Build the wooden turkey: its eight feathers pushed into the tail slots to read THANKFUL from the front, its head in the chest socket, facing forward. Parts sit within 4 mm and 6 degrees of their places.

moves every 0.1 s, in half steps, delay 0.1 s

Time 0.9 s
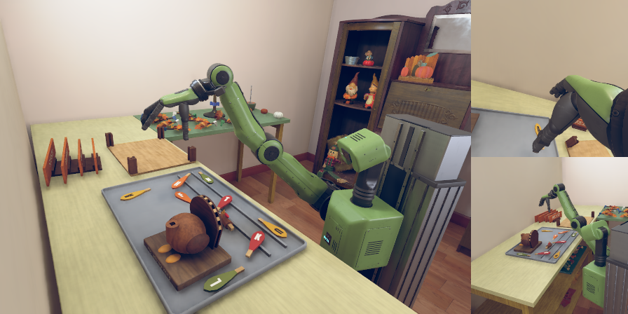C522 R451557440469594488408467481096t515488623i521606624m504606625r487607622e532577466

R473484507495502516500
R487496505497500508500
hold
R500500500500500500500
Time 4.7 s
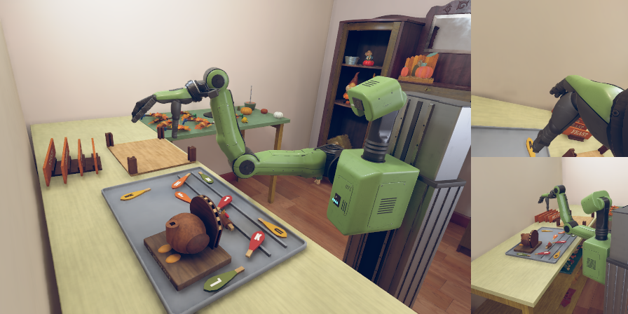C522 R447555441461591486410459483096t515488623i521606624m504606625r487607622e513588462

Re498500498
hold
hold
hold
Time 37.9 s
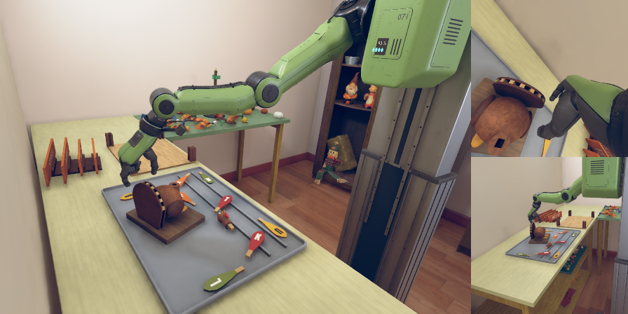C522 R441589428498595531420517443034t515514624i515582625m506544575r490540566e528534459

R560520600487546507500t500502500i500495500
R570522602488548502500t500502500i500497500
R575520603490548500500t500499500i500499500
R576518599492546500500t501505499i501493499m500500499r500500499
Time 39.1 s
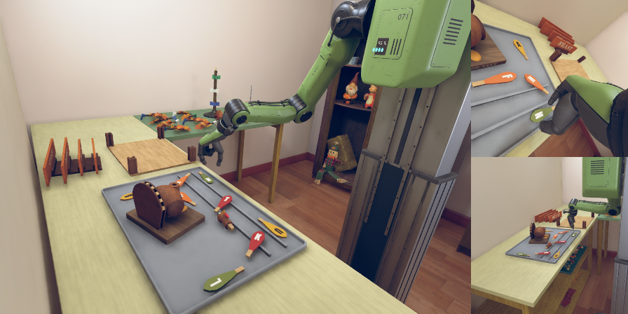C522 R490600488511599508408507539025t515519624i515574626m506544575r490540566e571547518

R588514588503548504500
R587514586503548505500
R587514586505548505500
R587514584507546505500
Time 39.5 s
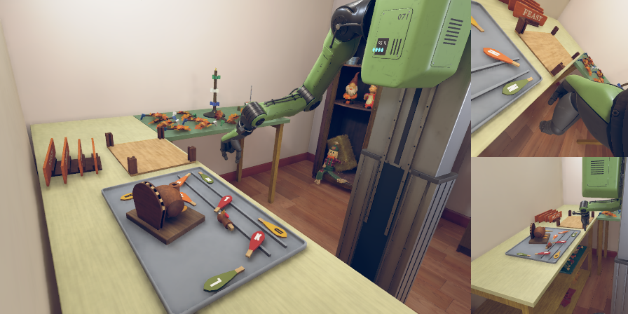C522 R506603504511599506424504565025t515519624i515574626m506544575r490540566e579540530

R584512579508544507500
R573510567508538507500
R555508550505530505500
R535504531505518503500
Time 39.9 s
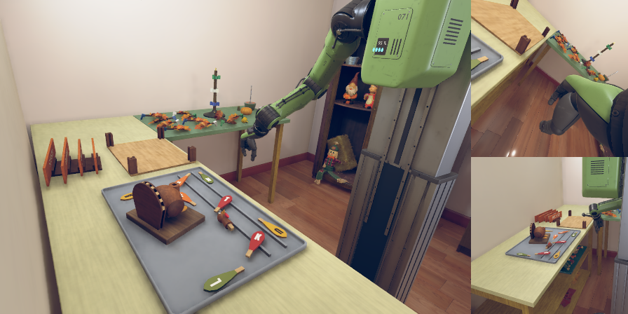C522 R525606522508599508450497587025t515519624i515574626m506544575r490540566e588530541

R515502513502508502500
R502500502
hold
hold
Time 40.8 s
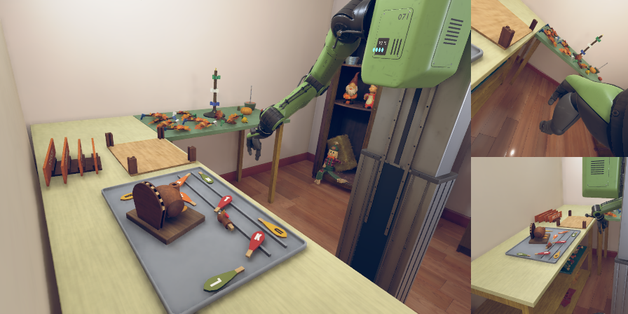C522 R527606524507599509455495589025t515519624i515574626m506544575r490540566e588529542

R498500498 B500500542
B500500552
B500500561
R500500498 B500500568
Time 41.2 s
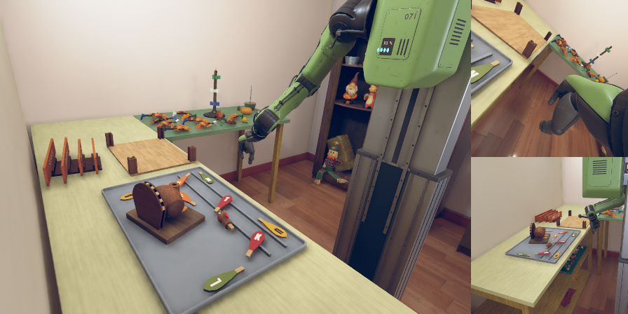C522 R516606508505599510441495581025t515519624i515574626m506544575r490540566e573529535

B500500574
R500498498 B500500577
B500500579
B500500577
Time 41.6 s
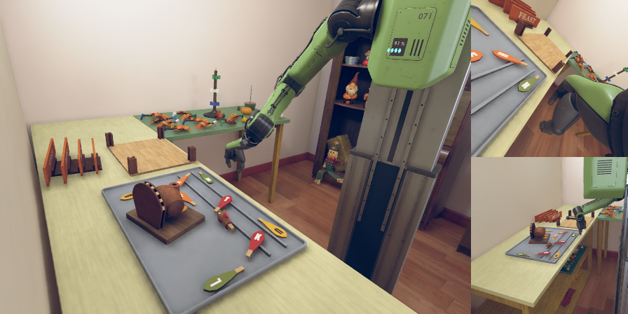C522 R505606483503599511425495566025t515519624i515574626m506544575r490540566e554529521

B500500574
B500500569
B500500562
B500500553
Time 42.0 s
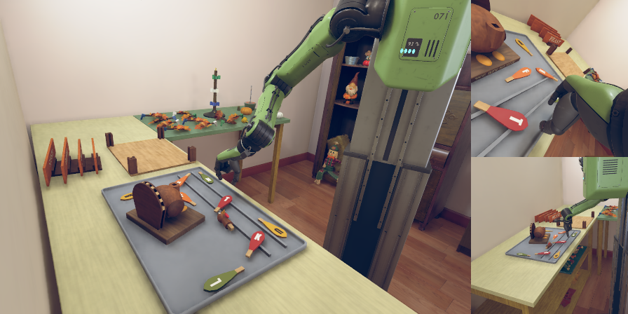C522 R500606460501599511414495551025t515519624i515574626m506544575r490540566e543529509

B500500542
R501500503 B500500530
B500500519
hold
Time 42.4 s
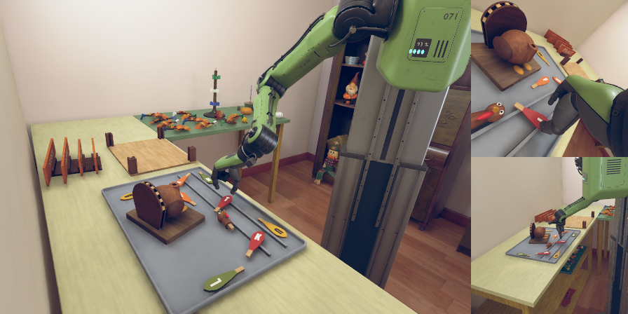C522 R499606445500599511408495540025t515519624i515574626m506544575r490540566e535529497

R501500503
hold
hold
hold
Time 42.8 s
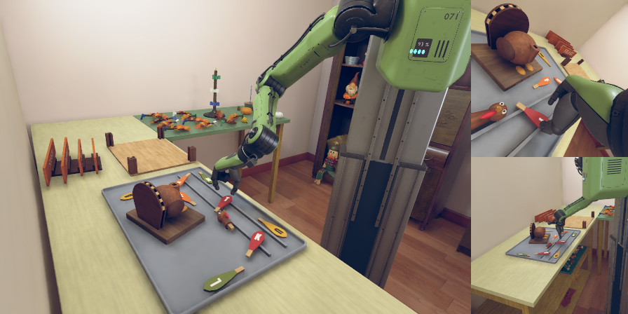C522 R499606445500599511408495540025t515519624i515574626m506544575r490540566e535529497

R501508503
R500516504501502498500
R500522504500502496500
R502522501
R501512498
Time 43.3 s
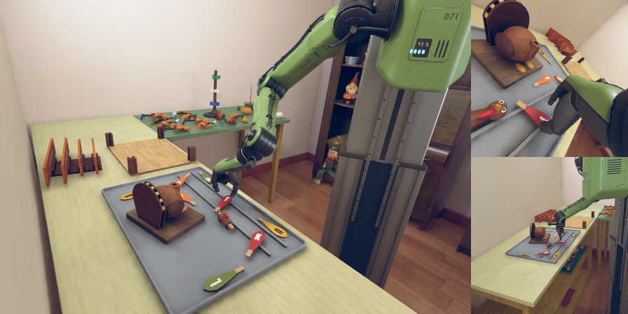C522 R500609446502599511409497541025t515519624i515574626m506544575r490540566e537531496

hold
R500500500
hold
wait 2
R500514500498500499500
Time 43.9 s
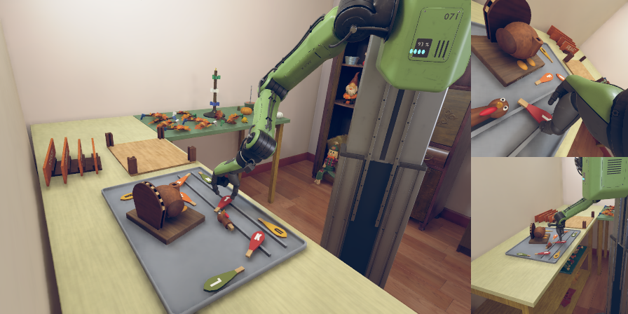C522 R500610446502599511409498541025t515519624i515574626m506544575r490540566e537531496

R498528499497502496500
R498534499500502496500
R498530499506500494500
R499522497508500493500
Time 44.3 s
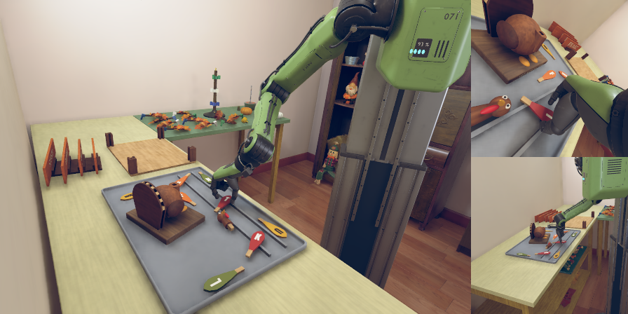C522 R499616446505599511409500542025t515519624i515574626m506544575r490540566e539535494

R501514498507500495500t501504501i500495500
R497512505506500497500t503505502i500492500
R490512510506500497500t504500501i500495499m500500499r500500499
R487512516505502498500t505504500i501491498m500500497r500500497
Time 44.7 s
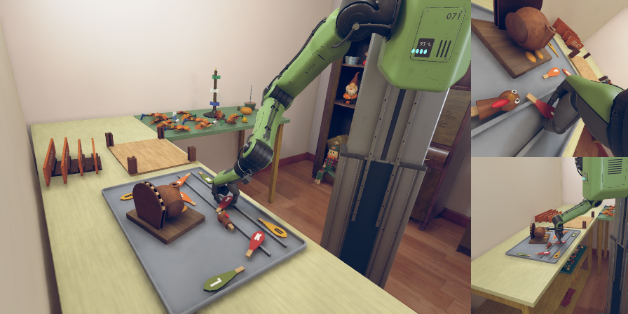C522 R501617444509598515409502541014t511528623i515570626m506544575r490540566e541538491

R488510518504502500500t506508499i501488497
Rm500500497r500500497
R493502510502502501500t503511498m500500497r500500497
R492500502499514506500t502511498m500500497r500500497
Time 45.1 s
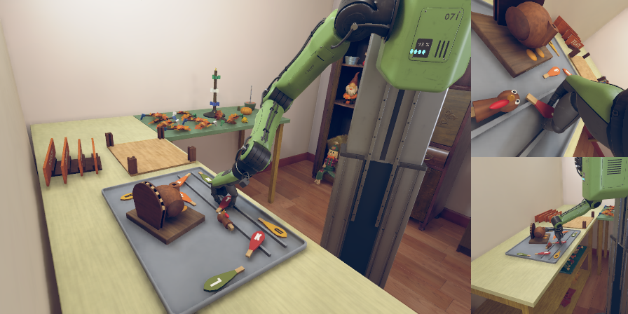C522 R500618445510598518409502542013t514526623i515565624m507544571r490540563e541539489

R489500499492526511500m500500497r500500497
R487502495479538518500
R488502496469544524500t503508498i501494498m500500498r500500498
R492502498474532518500t502502500i501498500m500500501r500500501
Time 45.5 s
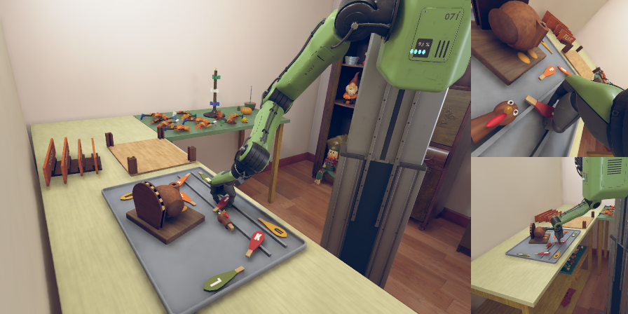C522 R498618444505599510417499556013t512527623i515566625m507544568r490540560e541539488

R494502499486512509500t501499500i500501500
R496502500494502503500t501497500i500501500
R497500501t500496500i499503500
Rt501495500i500504500
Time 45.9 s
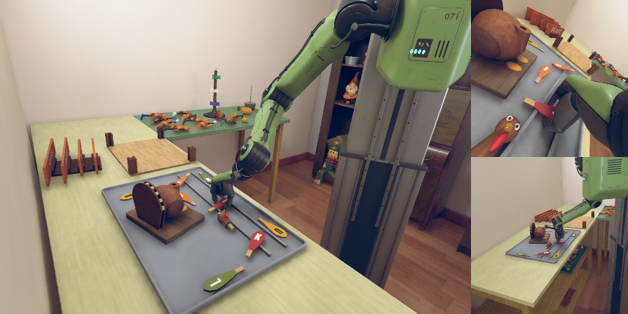C522 R497619443497600497426500567015t513525623i515567625m507544569r490540560e541538490

R501500503t501494501i500508501m500500502r500500503
R508500511t502495501i500508501m500500504r500500504
R516500517501500498500i500508501m500500504r500500504
R517500518i499506500m500500503
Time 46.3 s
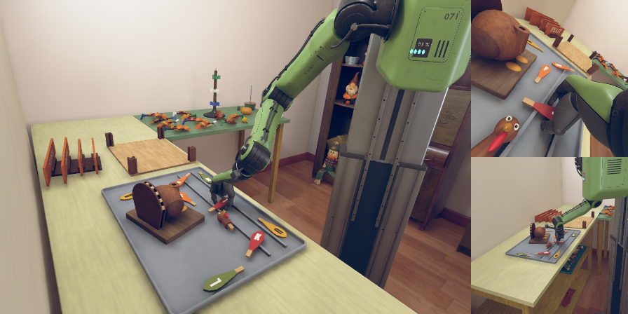C522 R498618444497600497426500567025t514519624i516575625m507544572r490540564e541537492

R516502517501500498500t501506500i500497500m500500502r500500502
R509502512i500488500
hold
R504502500t500504500i500494500
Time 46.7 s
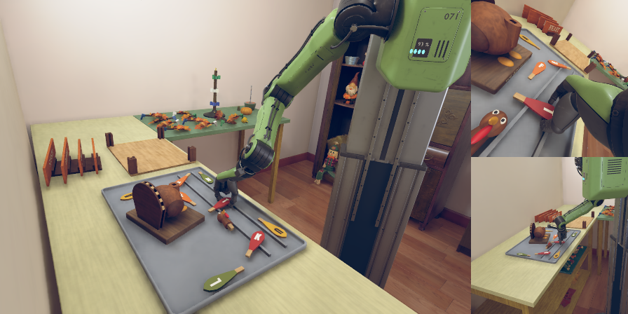C522 R500618448497600497426500567019t515523624i515572626m507544574r490540566e542536494

R504502500501500498500t500501500i500497499
Rt500506499i501492498m500500499r500500499
Rt500511497i501488497m500500497r500500497
Rt500511497i501488497
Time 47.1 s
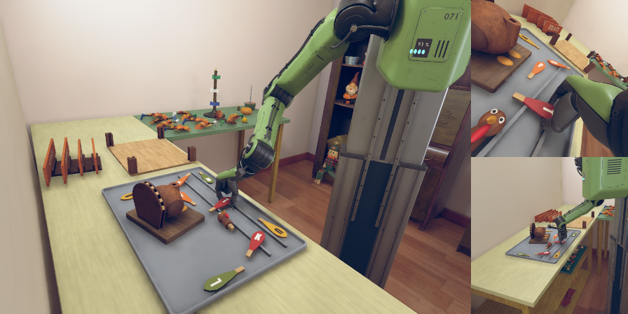C522 R501618448498600498426500567018t516524625i515569625m507544574r490540566e542536494

Rt500512497m500500497r500500497
Rm500500497r500500497
Ri502489498m500500497
Rm500500497r500500497
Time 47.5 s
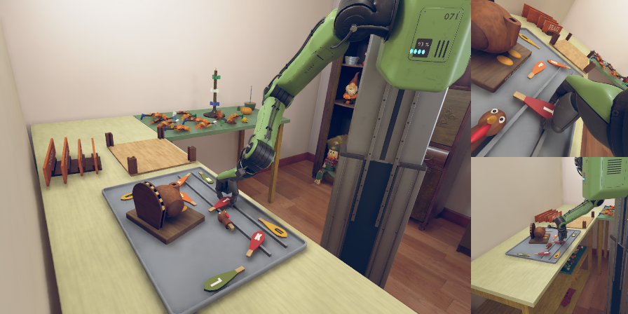C522 R501618448498600498426500567016t516525624i515568625m507544569r490540561e542536494

R499502497
Rm500500497r500501497
hold
Rm500500497r500501498
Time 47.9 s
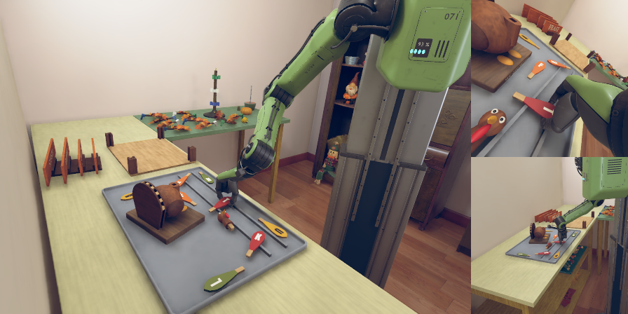C522 R501618448498600498426500567016t515525624i515567625m507544566r490541558e542536494

hold
Rt500506499i501495499m500500499
Rt500501500i500500501m500500501r500500501
Rt500499500i500502500m500500502
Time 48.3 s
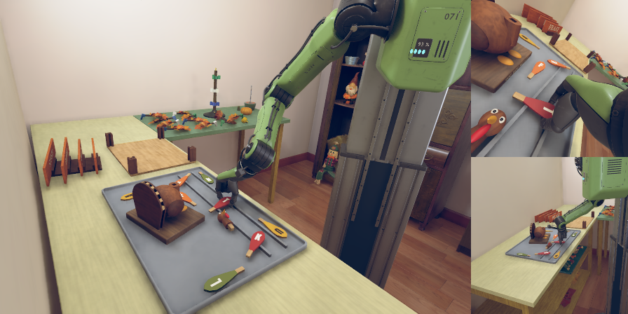C522 R501618447498600498426500567017t516524624i515568625m507544564r490542557e542536494

Rt500498500i500503500
Rt500497500i500504500
Rt500495500i500506500m500500502r500499502
Ri500507500m500500505r500499505
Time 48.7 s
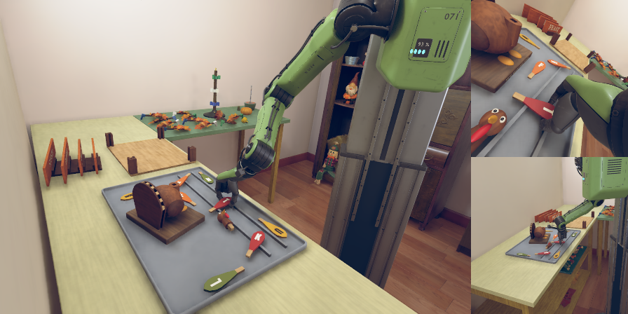C522 R501618447498600498426500567020t516522624i515569625m507544566r490541558e542536494

Rt499495500i500507500m499500506r500499506
Ri499506500m499500505r500500505
Rt498496500m500500504r500500503
Rr500500502
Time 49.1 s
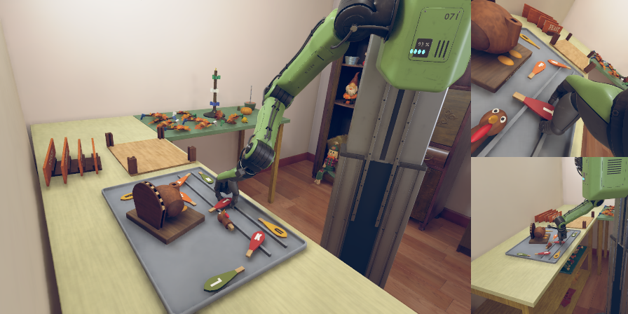C522 R501619447498600498426500567027t516518624i515576625m506544573r490540565e542536494

Rt499499500i500501500
Rt500504500i501497500
Rt500510499i501492500m500500497r500500498
Rt500514498i501487499r500500497
R502498501499504502500t500512498i501488498m500500497r500500497
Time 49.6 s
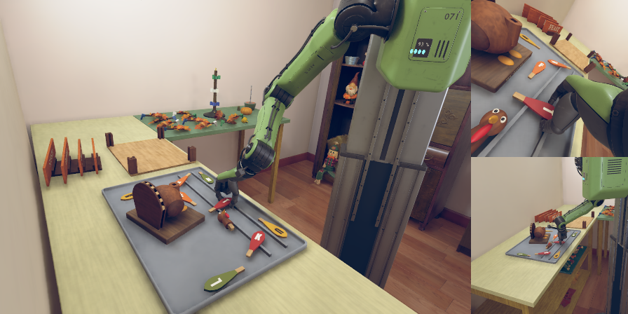C522 R501619447498600498426500567017t516525623i515572625m507544572r490540564e542536494

R503494499496508503500t500505499i500494499m500500497r500500497
R505494498496506503500t500505499m500500497r500500497
R504496500t500504500i500497500m500500497r500500497
Rt500503500i500498500m500500497r500501497
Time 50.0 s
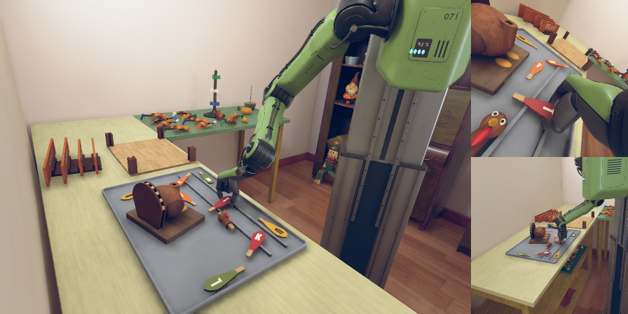C522 R501618447496600496429500570017t515525624i515571625m507544568r490540560e542536494

Rt500505500i501496500
Rt500505499i501495499r500501499
Ri501494499
hold
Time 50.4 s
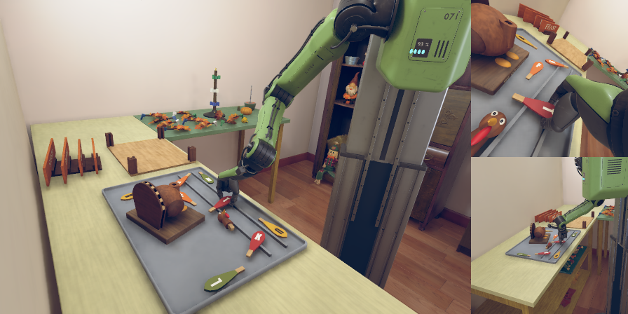C522 R501618447496600496429500570017t515525624i515570625m507544566r490542558e542536494

hold
Rt500503500i500498500
Rt500501500i500501500
R501498498t500499500i500501500
R503496499t500502500i500498500m500500508r500499508
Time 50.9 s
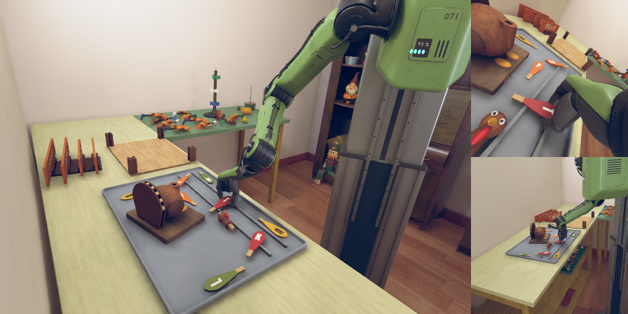C522 R501618447496600496429500570018t515525624i515572625m507544566r490542558e542536494

R502496501t500506499i500493499m500500506r500499506
R502496501m500500502r500500502
Rt501506499i501494499m500500497r500500497
Rt500506499r500500497
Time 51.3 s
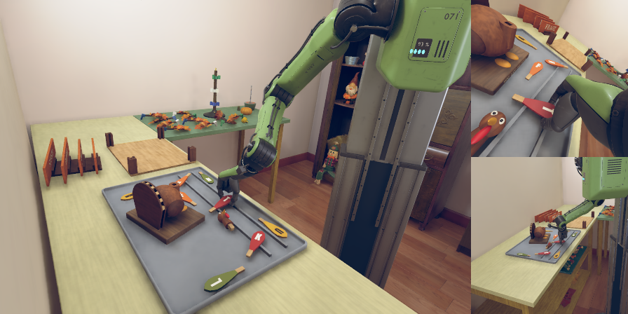C522 R502617447496600496429500570016t515525624i515570625m507544571r490541563e542536495

Rm500500497r500500497
Rr500501498
hold
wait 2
Rt500503500i500497500
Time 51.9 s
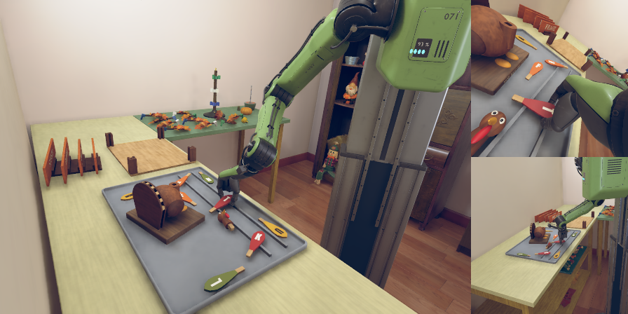C522 R502617447496600496429500570016t515526624i515570625m507543567r490542559e542536495

Rt501500500i500499500
Rt500498500i500501500
Rt500497500i500503500
Rt500497500i500504500
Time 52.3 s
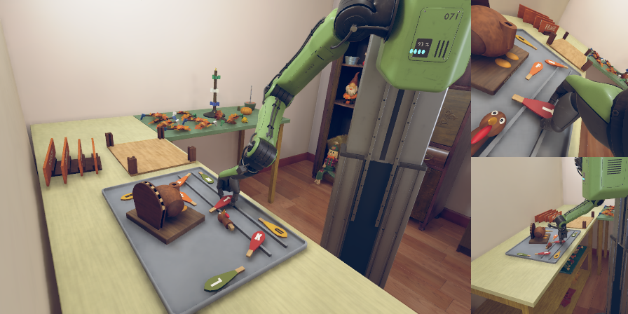C522 R502617447496600496429500570019t515524625i515571625m507543567r490542559e542536495

Ri500502500
Ri500499500
Ri500499500
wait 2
R502500501t500506500i500495500m499500507r500499507
R504500502
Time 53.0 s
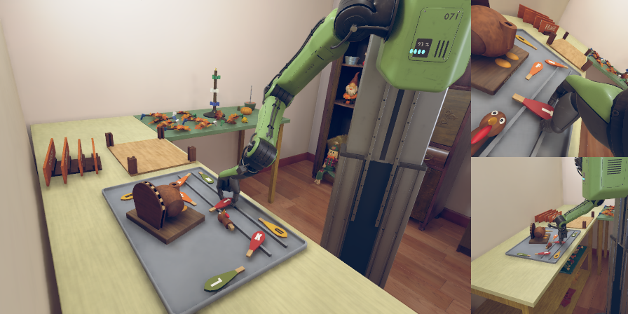C522 R502617447496600496429500570022t515522625i515573625m507543567r490542559e542536495

Rt499506500i500495500r500499505
Rt499504499i500496499
R501498503t499508498i501491498m500500498r500500498
Rt500513496i502486496m500500497r500500497
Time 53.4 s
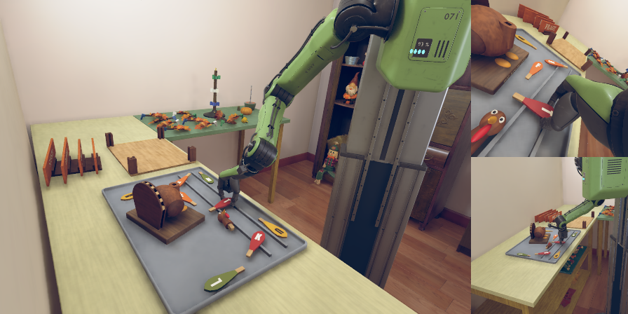C522 R502617447496600496429500570017t516525625i515571626m506543574r490540566e542536495

Rm500500497r500500497
Rt499512497i501488497m500500497r500500497
Rt498508498i500493499m500500497r500500497
Rt498507499i500494499m500500497r500500497
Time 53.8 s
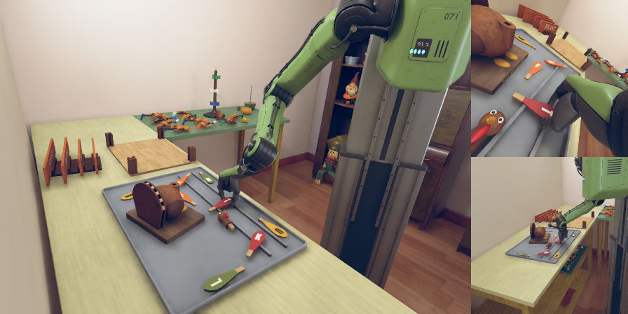C522 R502617448496600496429500570016t517525624i515569625m506543569r490540562e542536495

Rt498508499i501492499m500500497r500500497
Rt498509498i501490498m500500497r500501498
R500496500t498513497i502487497r500501498
R502484501499498502500t499519494i503480494m500501498r500501499
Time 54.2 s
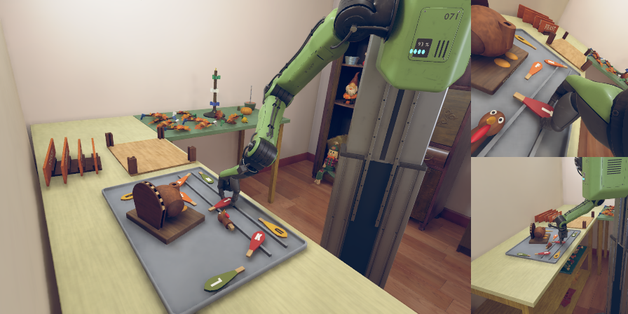C522 R502617448496600496429500570016t517525625i515570625m506543566r490541558e542535495

R500468500500496504500t499520494r500501499
R490450490504480505500t500513497i502487497m500501498r500501498
R477442479512462502500t501511497i502488497
R469446470520446497500r500501499
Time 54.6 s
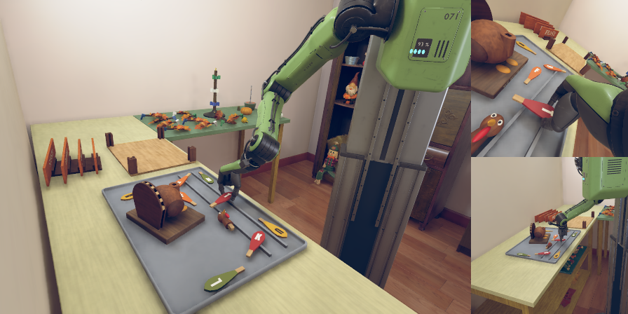C522 R501608446494600498422497562016t514526624i515570625m506545563r490542556e537529497

R468452462523436494500
R472460460526434494500
R475468457529432493500
R479474455529432493500
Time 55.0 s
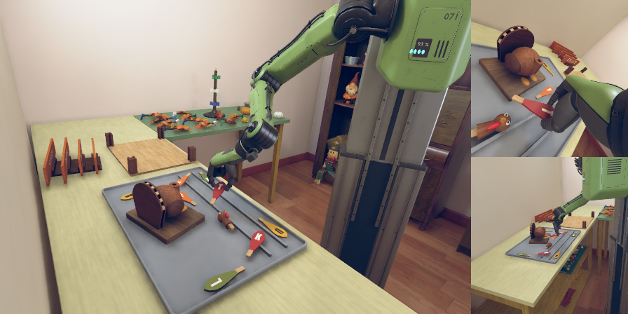C522 R495600440496599511404493526017t515525624i515569625m506545563r490543556e529524497

R483478457528432495500t501514497
R486480458527432496500t502513498i501489498
R487480457529432497500t502514497i501488497
R490482456528434499500t502516496i502485496
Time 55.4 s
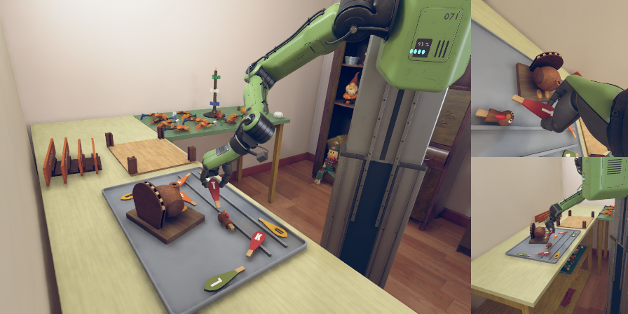C522 R490594431488595530405498469017t515525625i515570625m506545563r490543556e523521493

R491484457529432502500t501518495i502482495
R493486458528432504500t502520494i503480494
R493488458528432506500t502523493i503478493
R495490459527432508500t502525492i504476492
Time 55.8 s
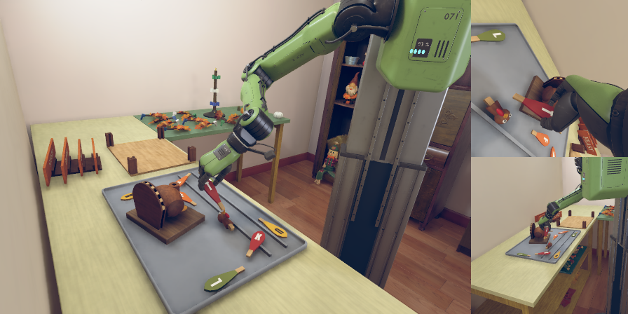C522 R488591422469587539431508428016t516526624i515569625m506545563r490543556e522522491

R497490460527434510500
R499492461526434514500
R500492462527432517500
R499494463526434519500
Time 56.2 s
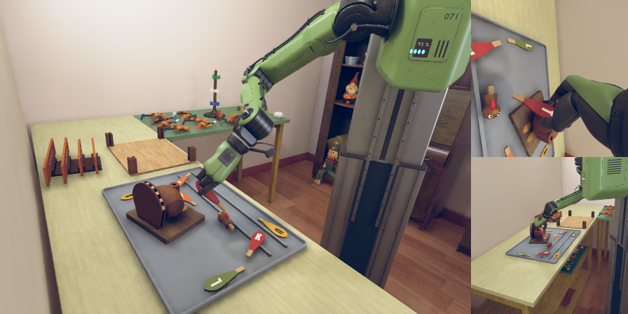C522 R486588413443575534472521406016t516526624i515569625m506545563r490543556e523524489

R501496464525434520500
R500496466523436524500
R500496466524436527500
R502498467522436530500
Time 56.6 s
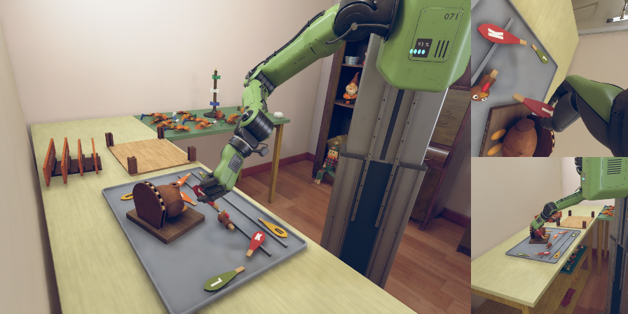C522 R485587405423561516508535407016t516526624i515569625m506545563r490543556e524526489

R501498469521436532500
R499498472520438534500
R500500475520440535500
R500500475518440539500
